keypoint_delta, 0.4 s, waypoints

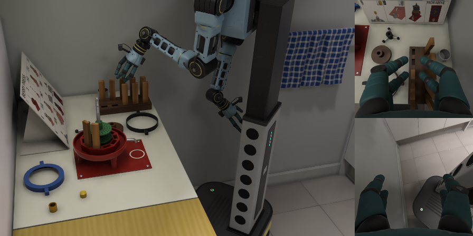R 359 1158 1885, 68 72 16, 10 13 -99, 112, tips 19 -66 131, 19 66 131, -19 66 131, -19 -66 131. L -223 859 1752, -55 82 -17, -29 0 96, 22, tips 19 19 131, 19 -19 131, -19 -19 131, -19 19 131. Base. Camera 1857, 2 52 85, 100 -3 0

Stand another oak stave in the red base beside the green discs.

R500500500500500500500500500r500500500 L500531498499500506501501498t500500500i500500500m500500500r500500500 B500500500
